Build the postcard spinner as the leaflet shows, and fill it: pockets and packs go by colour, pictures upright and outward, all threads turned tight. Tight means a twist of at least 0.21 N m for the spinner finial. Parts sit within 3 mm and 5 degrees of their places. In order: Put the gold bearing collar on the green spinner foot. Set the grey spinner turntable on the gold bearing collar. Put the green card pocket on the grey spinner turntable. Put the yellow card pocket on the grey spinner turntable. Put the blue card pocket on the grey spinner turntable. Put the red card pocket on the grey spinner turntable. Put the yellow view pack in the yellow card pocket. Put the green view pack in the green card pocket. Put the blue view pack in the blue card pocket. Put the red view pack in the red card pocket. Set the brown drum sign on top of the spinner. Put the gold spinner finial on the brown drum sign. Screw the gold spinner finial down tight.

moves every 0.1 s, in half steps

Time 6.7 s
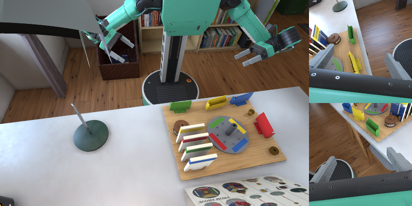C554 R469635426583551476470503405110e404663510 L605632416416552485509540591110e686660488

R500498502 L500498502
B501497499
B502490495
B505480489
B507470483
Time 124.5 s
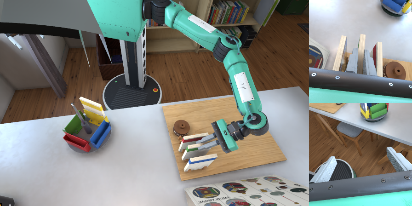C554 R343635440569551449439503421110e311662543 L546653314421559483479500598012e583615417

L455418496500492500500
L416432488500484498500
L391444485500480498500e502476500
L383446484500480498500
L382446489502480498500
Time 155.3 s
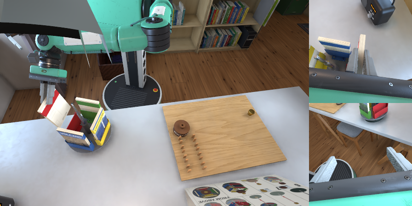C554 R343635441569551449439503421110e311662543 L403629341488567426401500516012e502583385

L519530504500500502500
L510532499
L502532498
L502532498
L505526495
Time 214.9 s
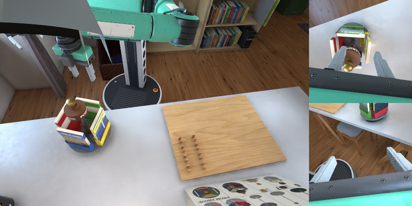C554 R343635440569551449439503421110e311662543 L437613361501600500596499472060e524578387

hold
hold
hold
hold
hold
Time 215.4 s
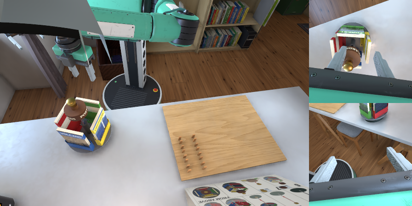C554 R343635440569551449439503421110e311662543 L437613361501600500596499472060e524578387

done
